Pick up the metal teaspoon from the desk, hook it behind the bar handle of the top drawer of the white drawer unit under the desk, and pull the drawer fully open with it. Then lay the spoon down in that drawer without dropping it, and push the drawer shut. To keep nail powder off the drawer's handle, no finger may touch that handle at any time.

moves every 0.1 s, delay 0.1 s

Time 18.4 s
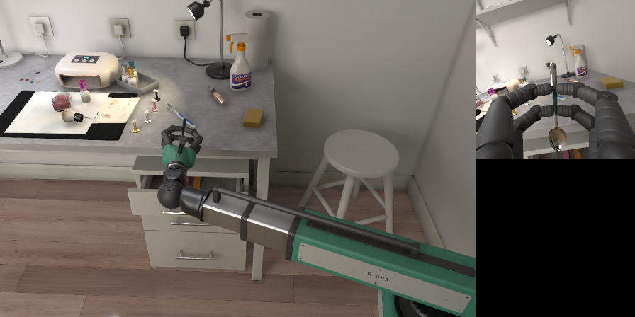C538 R462679511503488599598521499003t518489630i518508630m482507629r482492630e483686440

R500501500
hold
hold
hold
R500502500
R500505500
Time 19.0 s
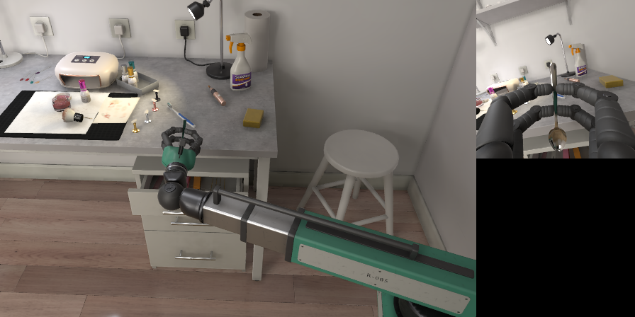C538 R462679511503489599598521499003t518489630i518508630m482507629r482492630e483686440

R500510500e500510500
R500515500e500514500
R500520500e500519500
R500524500e500521500
R500527500e500522500
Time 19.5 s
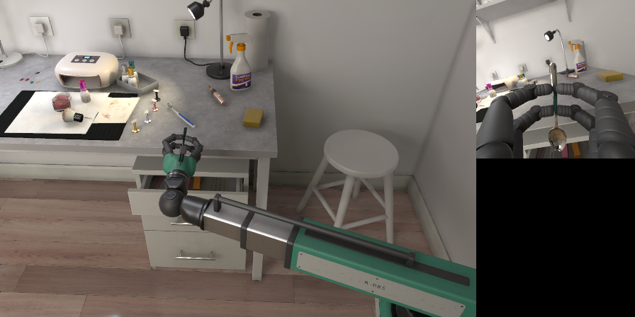C538 R462688511503489599598521499003t518489630i518508630m482507629r482492630e483695440

R500528500e500522500
R500527500e500522500
R500524500e500522500
R500525500e500522500
R500525500e500522500
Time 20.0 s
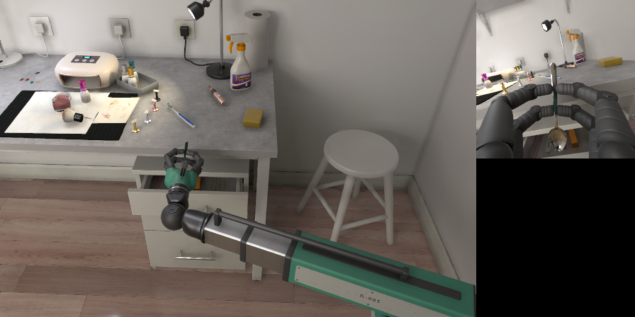C538 R462702511503490599598521499003t518489630i518508630m482507629r482492630e483708440

R500524500e500522500
R500524500e500522500
R500524500e500522500
R500526500e500522500
R500525500e500522500
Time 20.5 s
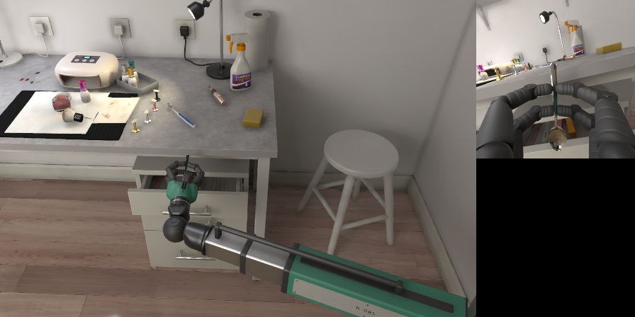C538 R462714511503490599598521499003t518489630i518508630m482507629r482492630e483720440

R500524500e500522500
R500524500e500522500
R500524500e500522500
R500524500e500522500
R500525500e500522500
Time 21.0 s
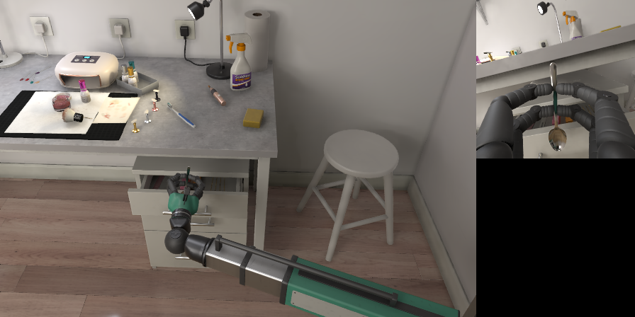C538 R462726511503490599598521499003t518489630i518508630m482507629r482492630e483733440

R500525500e500522500
R500523500e500522500
R500519500e500522500
R500513500e500516500
R500507500e500508500
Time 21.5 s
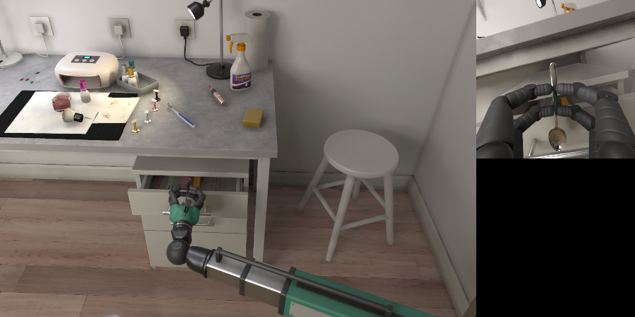C538 R462737511503488599598521499003t518489630i518508630m482507629r482492630e483744440

hold
Rt500507495i500490493r500504498
hold
hold
hold
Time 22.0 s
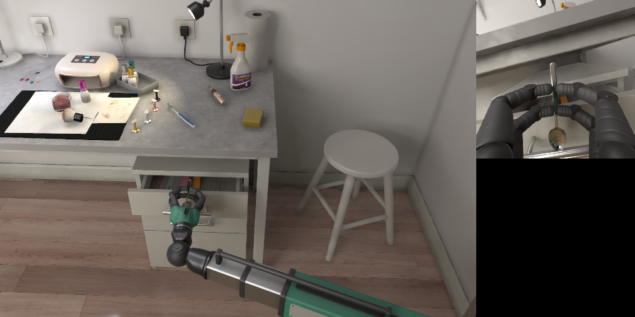C538 R462738511503488599598521499003t518489630i518508630m482507629r482492630e483745440

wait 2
R500500504
R500500507
R500500508500501500500
R501500508
hold
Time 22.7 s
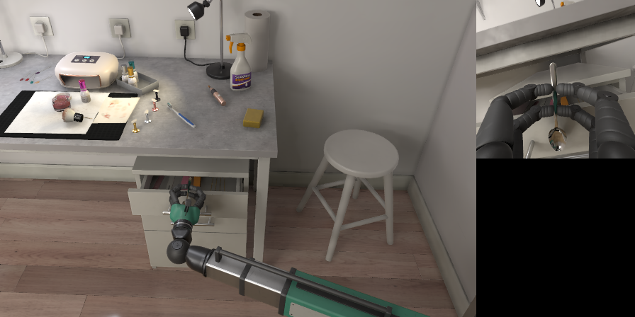C538 R462738514504488599598521498003t518489630i518508630m482507629r482492630e483745443

R500500502
hold
R500500500
R500501500
R500505500e500505500
R500513500e500513500
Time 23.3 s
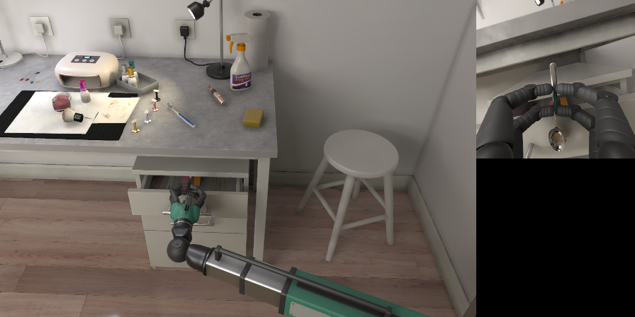C538 R462738515504489599598521498003t518489630i518508630m482507629r482492630e483745444

R500521500e500519500
R500524500e500522500
R500523500e500522500
R500517500e500517500
hold
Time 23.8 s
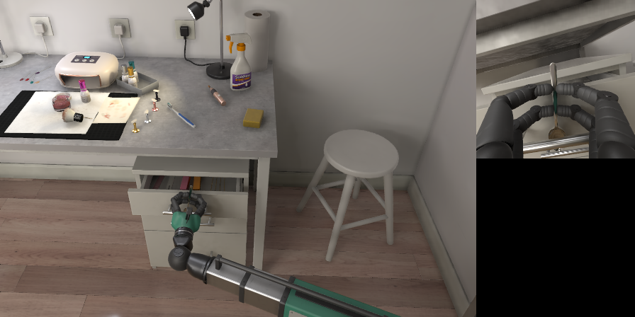C538 R462749515504488599598521498003t518489630i518508630m482507629r482492630e483757444

hold
hold
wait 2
R500500499t500508495i500489493r500506498
R500500497m500495498
R500500496
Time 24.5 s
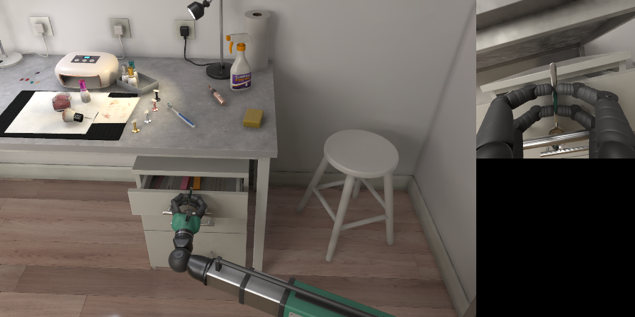C538 R462750514504488599598521498003t518489630i518508630m482507630r482492630e483757443

R500500497i500488492
R500500497
R500500496
R500500495
R500501493
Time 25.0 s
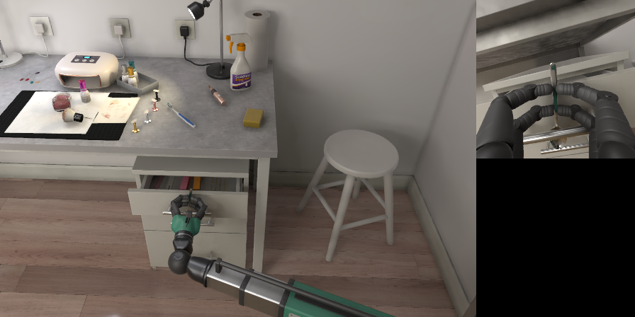C538 R462749513504488599598521498003t518489630i518508630m482507630r482492630e483757442

R500501491
R500500489i499489493m499494496r499506496
R499500487
R499500486
R500501483
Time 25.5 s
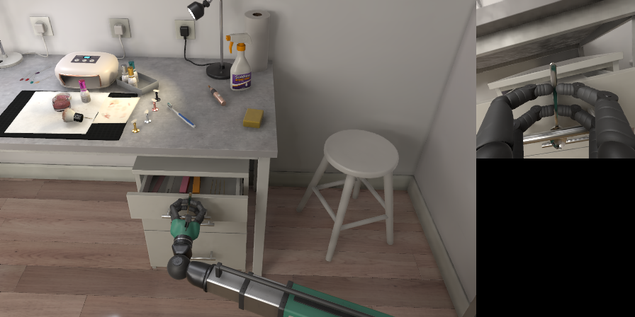C538 R462749507504488599598521498003t518489630i518508630m482507630r482493630e483757436

R500501479
R499501476
R499500474
R500500472
R500501469
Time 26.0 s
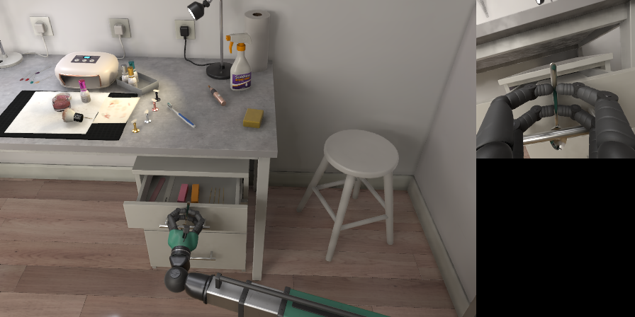C538 R462749495504488599598521499003t518489630i518508630m482507630r482493630e483757425

R499501468
R499501468
R499500469
R499500468
R499500468
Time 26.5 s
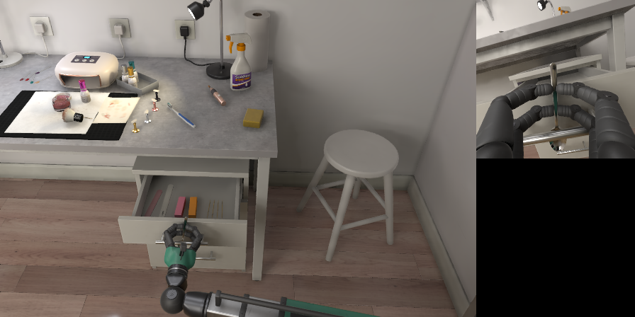C538 R461749477504488599598521499003t518489630i518508630m482507630r482493630e483757410

R499501468
R499501468
R499500468
R499500468
R499501468
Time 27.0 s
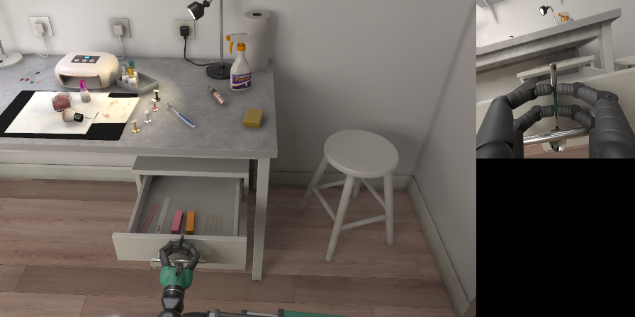C538 R460749460504488599598521499003t518489630i518509630m482507630r482493629e483757395

R500501468
R500500468
R499500469
R499501469
R499501470
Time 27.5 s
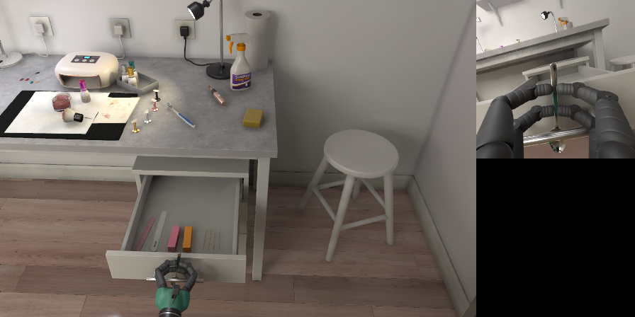C538 R460749442504488599598521499003t518489630i518509630m482507630r482493629e482757380

R499500473
R499500477
R500500479
R500501483i499488493m499495498r499504498
R499500485
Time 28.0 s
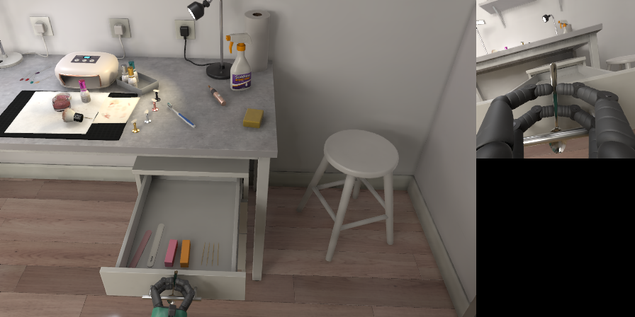C538 R459750429504488599598521499003t518489630i518509630m482506629r482493629e481757370

R499500488
R500500490
R500500492
R500500494
R500501496
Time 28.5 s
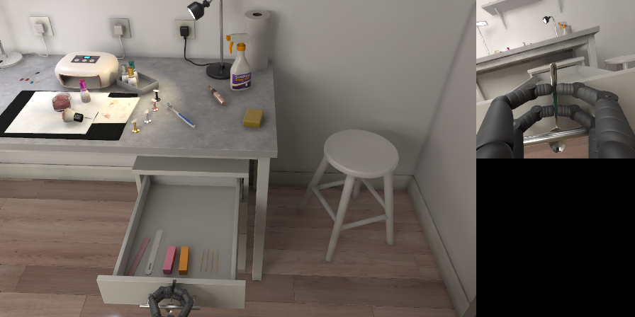C538 R459749423504488599598521498003t518489630i518508630m482506630r482493629e481757365

R500501497
hold
R500500499
R500500500
R500500501
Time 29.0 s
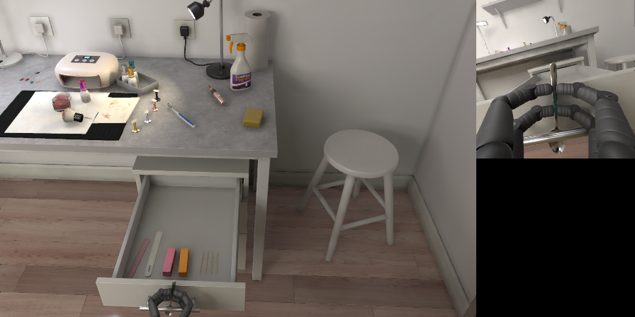C538 R459750422504489599598521498003t518489630i518508630m482506630r482493629e481757365

R500500503
R500500504
R500500503
hold
hold
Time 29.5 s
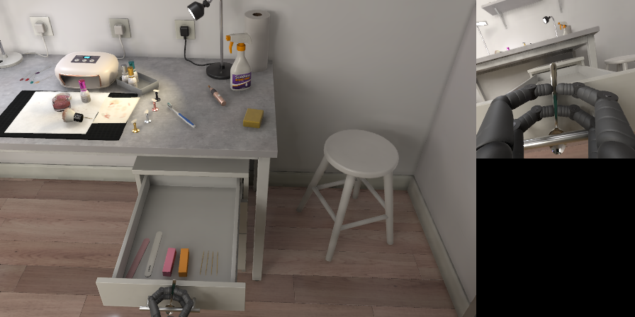C538 R459750423504488599598521498003t518489630i518508630m482505629r482494629e481757366

hold
R500499500
R500496500i499489492m500494495r500506495e500495500
R500491500e500490500
R500485500t500507496i499489493r500507496e500485500
R500481500e500481500
R500477500e500479500
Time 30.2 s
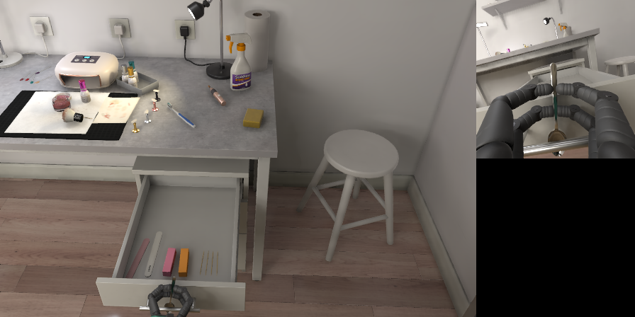C538 R459745423504488599598521498003t518489630i518508630m482506629r482493628e481751366

R500473500e500478501
R500472500e500478501
R500474500e500478500
R500476500i499489493e500478500
R500475500i499489493e500478500
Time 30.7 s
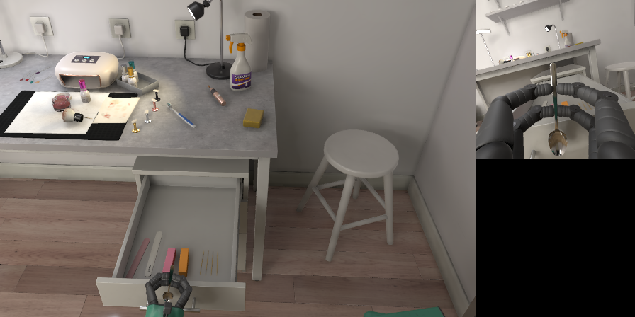C538 R459731423504487599598521499003t518489630i518508630m482506629r482494629e481738366

R500475500i499489493e500478500
R500476500i499489493e500478500
R500476500i499489493e500478500
R500476500i499489493e500478500
R500476500i499489493e500478500
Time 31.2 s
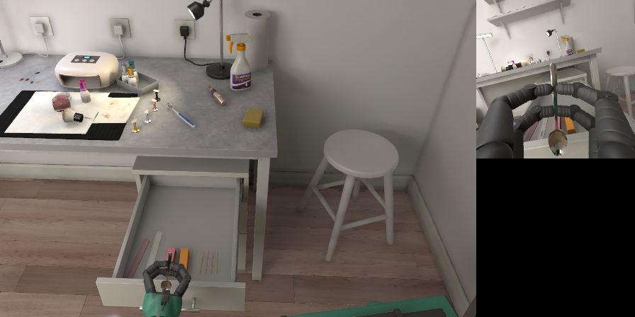C538 R459719423504487599598521499003t518489630i518508630m482506629r482494629e481726366

R500475500i499489493e500478500
R500476500i499489493e500478500
R500476500i498489493e500478500
R500476500i498489493e500478500
R500476500i498489493e500478500
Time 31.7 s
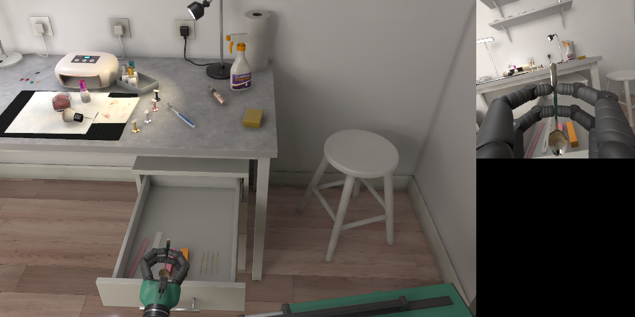C538 R459706423504487599598521499003t518489630i518508630m482506629r482494629e481713366

R500476500i498489493e500478500
R500475500t501507495i498489493e500478500
R500476500i498489493e500478500
R500480500i498489493e500478500
R500485500i498489493e500481500
